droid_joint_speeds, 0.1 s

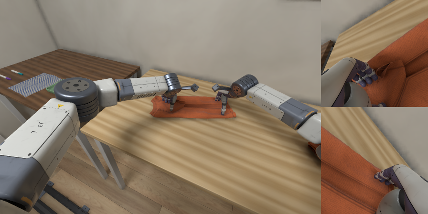R joints 76 37 -79 67 -121 55 -146, 738 -258 17, 1 0 -100, 100 4 1, 96, tips 15 -11 123, 21 103 125, 4 105 125, -13 104 122, -28 102 103. L joints 88 9 -101 63 58 -63 72, 712 6 21, 0 0 -100, -100 -9 0, 47, tips 15 -16 124, 21 -78 125, 4 -78 125, -12 -79 122, -28 -80 109. Torso joints 572. Base. Camera 133 8 512, 75 7 -66, 10 -100 0

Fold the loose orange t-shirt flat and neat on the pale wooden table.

[0.00, 0.00, 0.00, 0.01, 0.00, 0.00, 0.00, 0.00, 0.000, 0.000, 0.000, 0.000, 0.000, 0.000, 0.000, 0.000, 0.000, 0.000, 0.000, 0.000, 0.000, 0.000, 0.000, -0.01, -0.02, 0.01, -0.07, 0.02, 0.02, -0.05, 0.36, 0.001, 0.019, 0.002, 0.000, -0.018, 0.000, 0.000, -0.022, 0.000, 0.000, 0.000, 0.000, 0.000, -0.012, 0.000, 0.000, 0.000, 0.000, 0.00]
